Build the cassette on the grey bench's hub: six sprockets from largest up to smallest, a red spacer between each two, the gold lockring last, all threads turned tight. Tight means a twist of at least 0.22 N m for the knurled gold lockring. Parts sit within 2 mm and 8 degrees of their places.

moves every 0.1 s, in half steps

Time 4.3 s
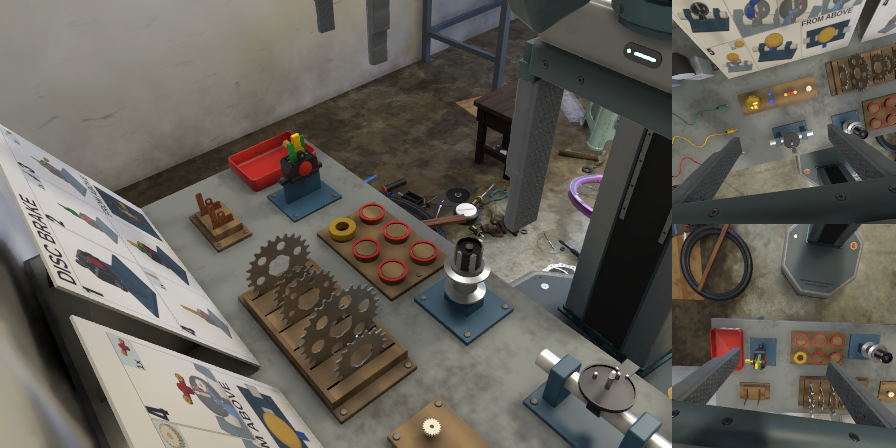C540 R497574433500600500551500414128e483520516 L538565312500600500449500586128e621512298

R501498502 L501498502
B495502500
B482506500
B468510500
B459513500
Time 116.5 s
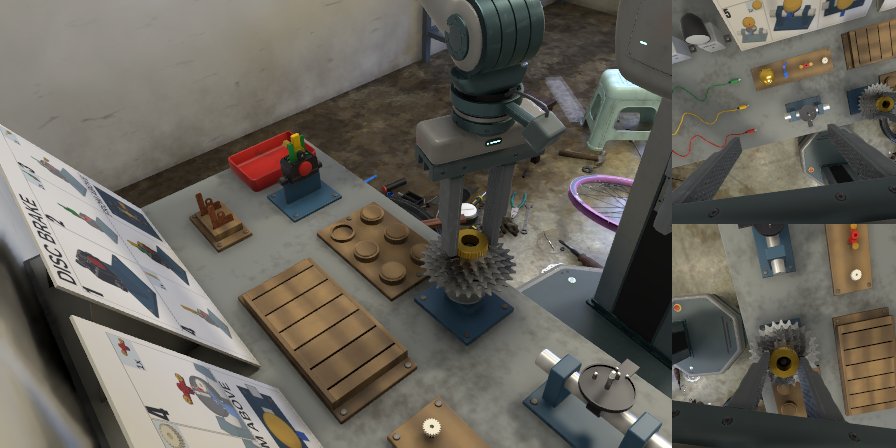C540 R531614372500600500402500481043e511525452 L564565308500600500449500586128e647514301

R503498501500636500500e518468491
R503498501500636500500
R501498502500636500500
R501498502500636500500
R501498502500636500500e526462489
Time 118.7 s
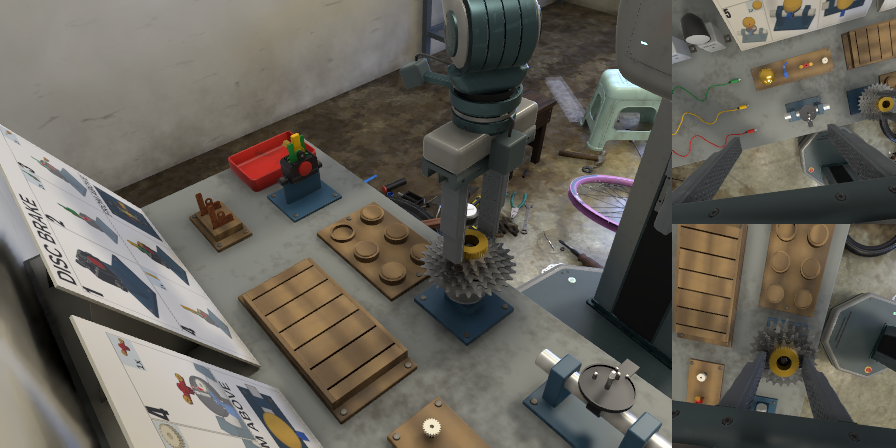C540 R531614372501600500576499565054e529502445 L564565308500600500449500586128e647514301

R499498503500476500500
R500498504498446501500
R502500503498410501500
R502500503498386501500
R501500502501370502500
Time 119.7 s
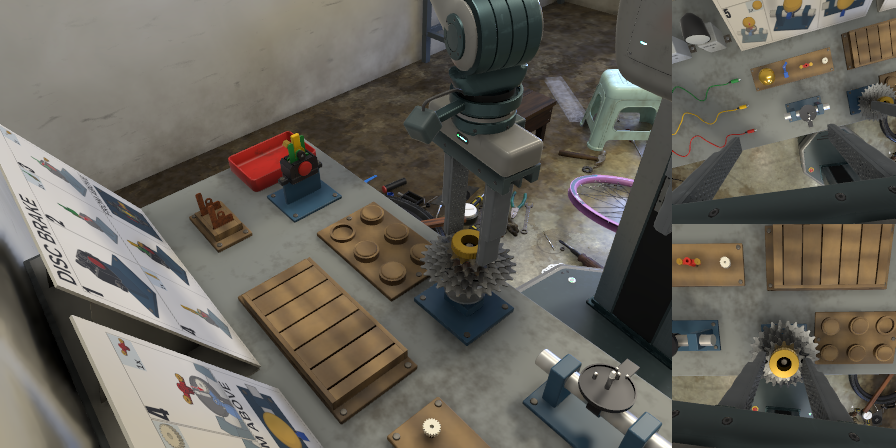C540 R531614372500600500444500583054e516516450 L564565308500600500449500586128e647514301

R502498503498362501500
R500498504500362500500
R500498504500362500500
R499500503500362500500e482540502
R501500502498364501500
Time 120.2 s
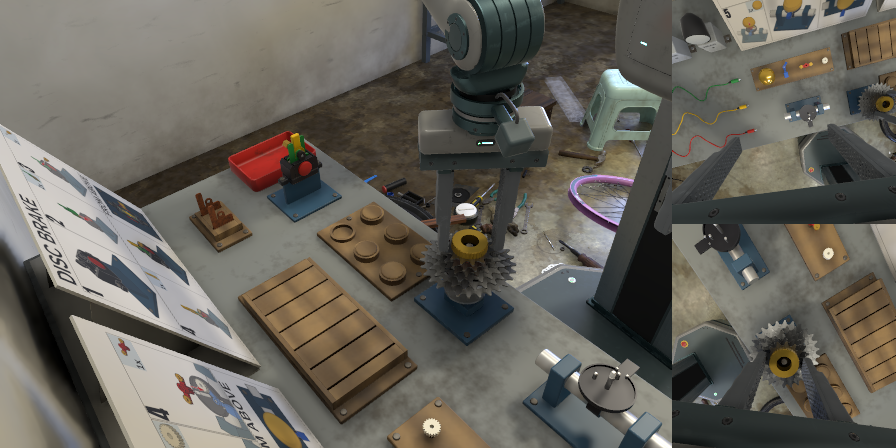C540 R531614372500600500400500495054e512524452 L564565308500600500449500586128e647514301

R501498502498364501500
R502498503500362500500
R501498502501362502500
R499498503501362502500e490532499
R501498502498364501500
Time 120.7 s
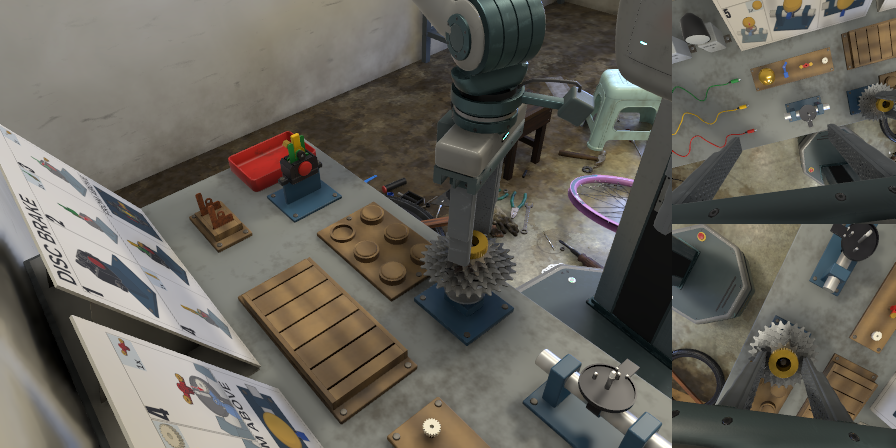C540 R531614372500600500444500417054e509531453 L564565308500600500449500586128e647514301

R502498503500364500500
R502500503500362500500e493528500
R500498504500362500500
R499500503498366501500
R499498503498384501500
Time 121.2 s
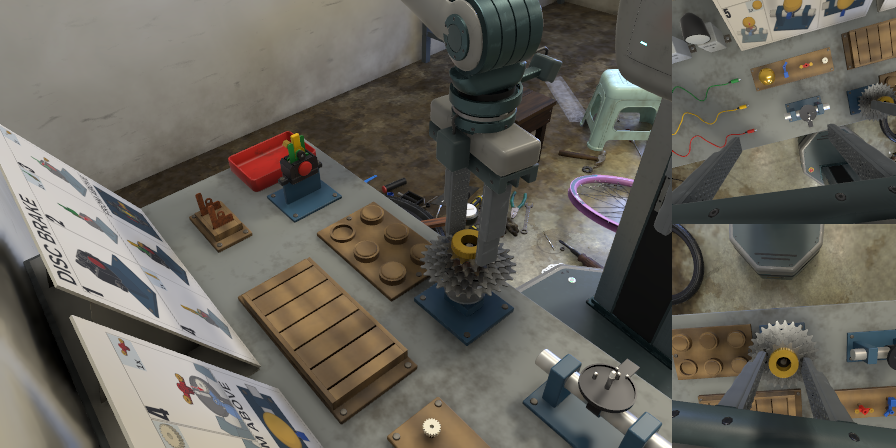C540 R531614372500600499551499414054e507536454 L564565308500600500449500586128e647514301

R501498502501406502500
R502498503501442502500
hold
hold
R501498502500498500479
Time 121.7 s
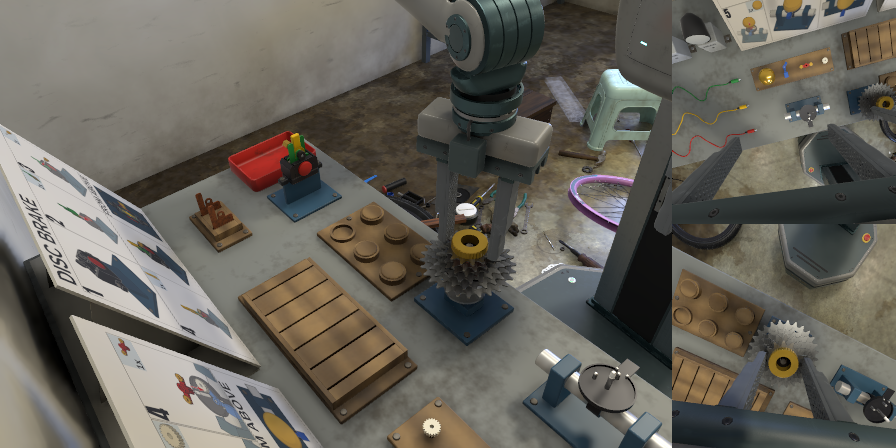C540 R531614372500600500582500443054e506539453 L564565308500600500449500586128e647514301

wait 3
R501498502
hold
hold
R501498502500526500500
R501498502500554500500e503490498
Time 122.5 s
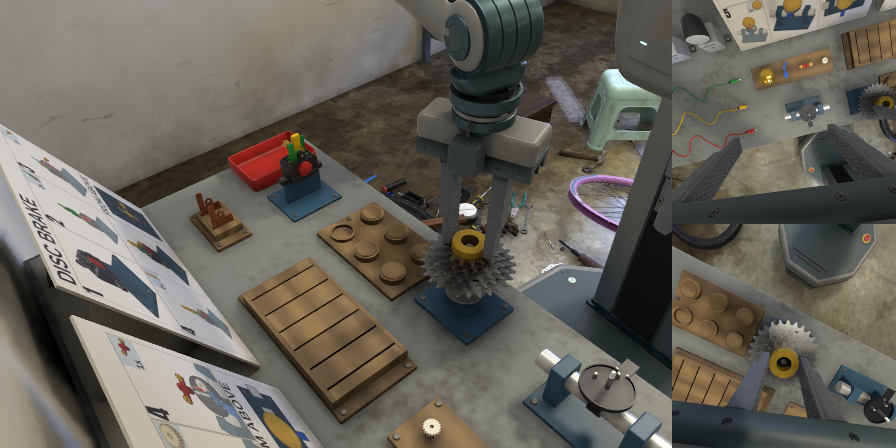C540 R531614372500600500582500443043e506539453 L564565308500600500449500586128e647514301

R501498502499586498500
R501498502499608498500
R501498502499620498500
R501498502499626498500e506480499
R501498502500626500500
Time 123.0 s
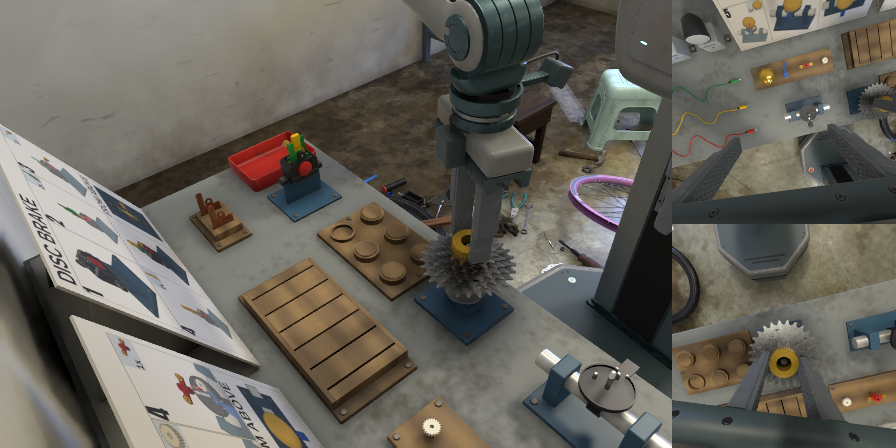C540 R531614372500600500517500401043e507535453 L564565308500600500449500586128e647514301

R501498502498626501500
R501498502498626501500
R501498502500626500500e511472495
R501498502500628500500
R501498502500628500500
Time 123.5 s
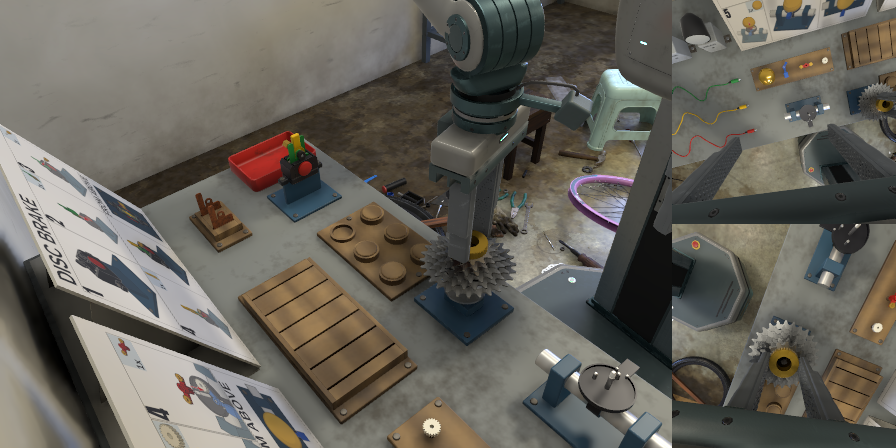C540 R531614372500600500430500429043e510529452 L564565308500600500449500586128e647514301

R501498502500626500500
R501498502500626500500
R501498502500626500500
R501498502499628498500e516470492
R501498502499628498500
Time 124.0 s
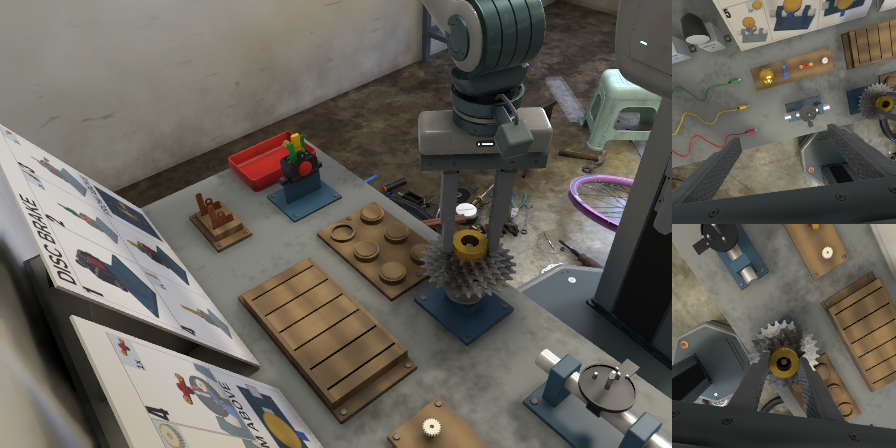C540 R531614372500600500401500515043e512523451 L564565308500600500449500586128e647514301

R501498502499626498500
R501498502499626498500
R501498502499626498500
R501498502499628498500
R501496502499626498500e528464488
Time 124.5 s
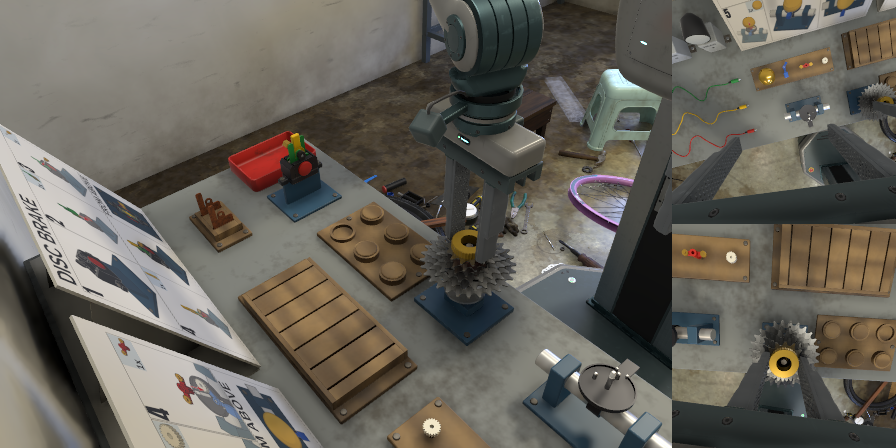C540 R531614372500600501455500589043e517515450 L564565308500600500449500586128e647514301

R501496502498620501500
R503496501498610501500
R503496501498598501500
R503496501498586501500
R501496502500574500500
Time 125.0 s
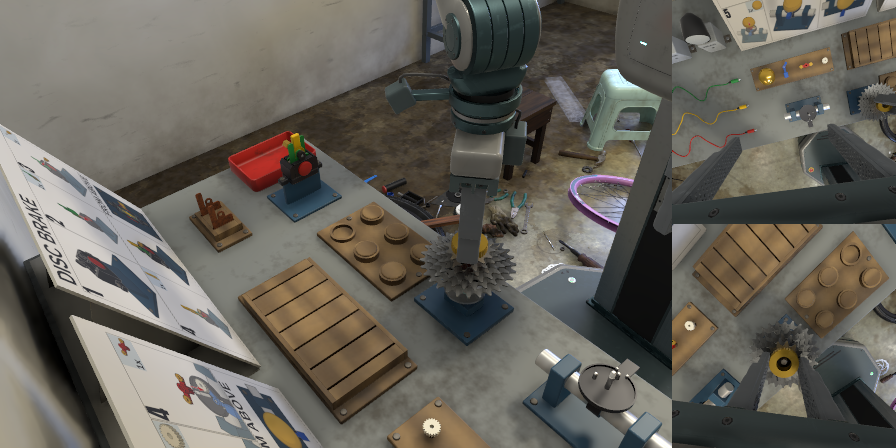C540 R531614372501600500532500595043e523507447 L564565308500600500449500586128e647514301

R501496502500560500500
R501496502498540501500
hold
hold
hold
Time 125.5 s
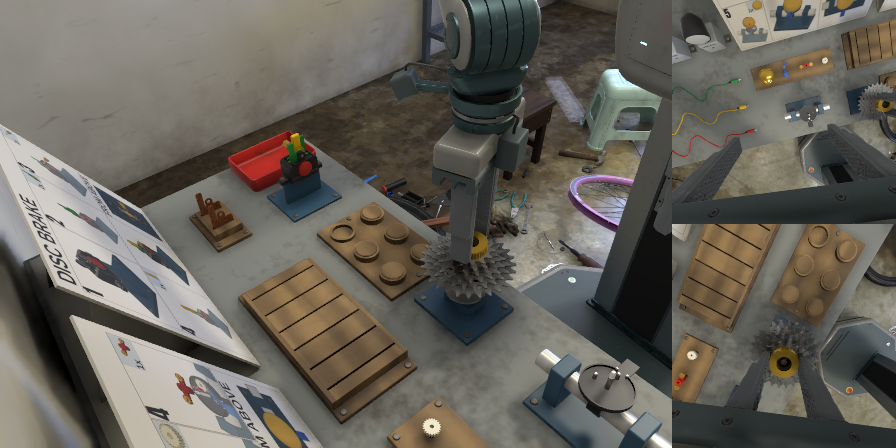C540 R531615372501600500556500583043e525505446 L564565308500600500449500586128e647514301

hold
R503496501500502500518
hold
hold
hold
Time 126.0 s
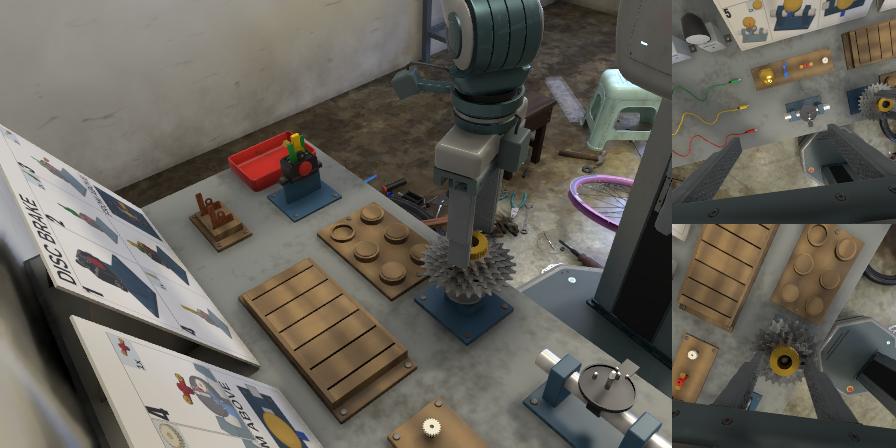C540 R531614371501600500556499583061e526505446 L564565308500600500449500586128e647514301

R499484506
R500456504
R504426510498500501540
R510402520498500501540
R517392539500500500540
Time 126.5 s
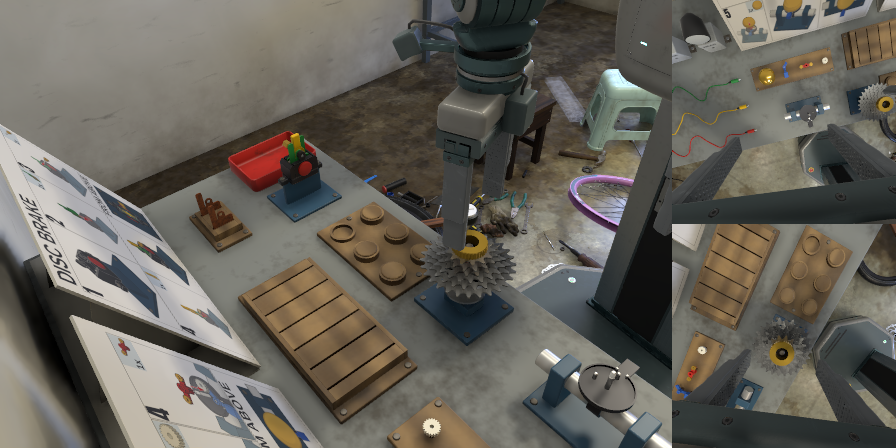C540 R532604373500600500557500582097e527499450 L564565308500600500449500586128e647514301

R524394558500500500531
R529402569
R531412577
R529424569
R523442556
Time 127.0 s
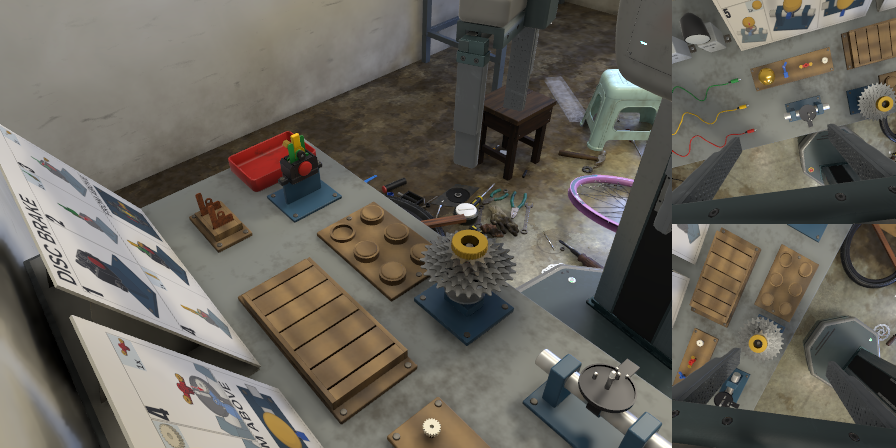C540 R538582387500600499557501582128e531486466 L564565309500600500449500586128e647514301

R516464537
R509482518
hold
hold
hold
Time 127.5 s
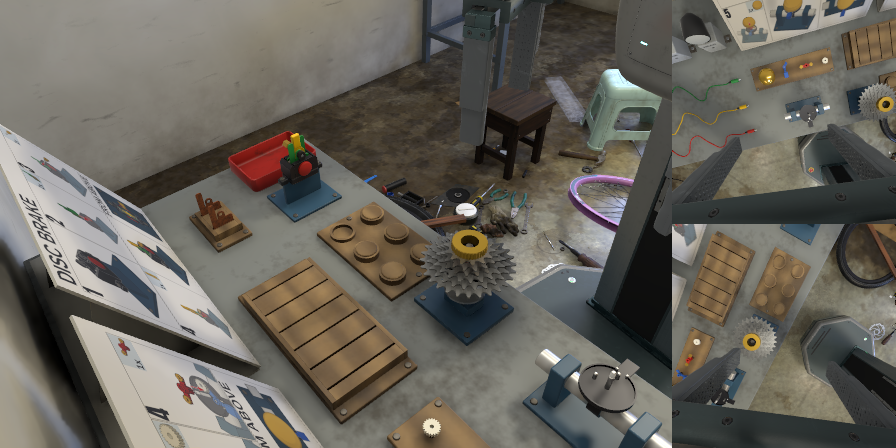C540 R539579390500600500557500582128e532483471 L564565308500600500449500586128e647514301

hold
hold
hold
hold
hold
